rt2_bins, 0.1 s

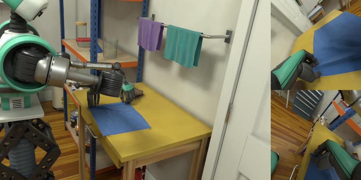R 363 146 875, -1 0 -100, 17 99 0, 0, tips 16 42 122, 20 57 125, 4 58 124, -12 54 122, -28 56 109. L 580 134 876, 2 -4 -100, -24 97 -5, 22, tips 15 -28 124, 21 -64 125, 4 -65 125, -13 -64 122, -28 -66 109. Base. Camera -59 -1067 1515, 47 80 -38, 87 -48 7

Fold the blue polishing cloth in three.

0 128 128 128 128 128 128 254 128 128 128 128 128 128 128 128 128 128 128 128 128 128 128 128 128 128 128 128 128 213 128 125 127 128 130 128 128 128 128 128 129 128 128 129 128 128 128 128
